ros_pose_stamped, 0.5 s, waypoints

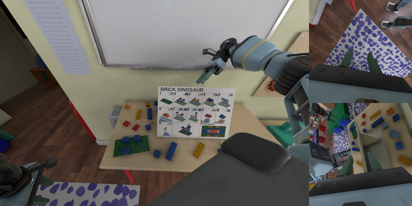R 500 -496 292, -3 72 -69, 75 -44 -49, 46. L 428 268 79, -1 0 -100, -100 6 1, 43. Base. Camera 178 -40 564, 67 -36 -65, -47 -88 0
right_pose: {position: {x: 0.5003, y: -0.4955, z: 0.2920}, orientation: {x: -0.834, y: -0.385, z: -0.151, w: 0.365}}
right_gripper: {position: 0.0456}
left_pose: {position: {x: 0.4276, y: 0.2685, z: 0.0787}, orientation: {x: 0.685, y: -0.728, z: -0.001, w: 0.004}}
left_gripper: {position: 0.0435}
base: {forward: 0.0000, left: 0.0000, turn_left: 0.000}

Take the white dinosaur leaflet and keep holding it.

right_pose: {position: {x: 0.4993, y: -0.4871, z: 0.2843}, orientation: {x: -0.834, y: -0.385, z: -0.152, w: 0.364}}
left_pose: {position: {x: 0.4274, y: 0.2684, z: 0.0788}, orientation: {x: 0.685, y: -0.728, z: -0.001, w: 0.004}}
base: {forward: 0.0000, left: -0.0002, turn_left: 0.000}
